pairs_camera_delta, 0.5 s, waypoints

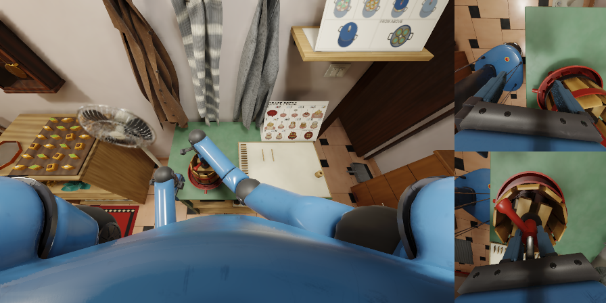R -131 47 861, 0 49 87, -42 -79 44, 29. L -259 205 820, 0 48 88, 17 -86 48, 94. Base. Head 0 61. Camera 990, 0 -49 -87

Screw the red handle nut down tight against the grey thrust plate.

R: position x=-1 y=-1 z=+1 rotation rx=+0.0 ry=+0.7 rz=+1.2 grip=+20 | L: position x=+0 y=+0 z=+0 | base forward=+0 left=+0 turn_left=+0.0
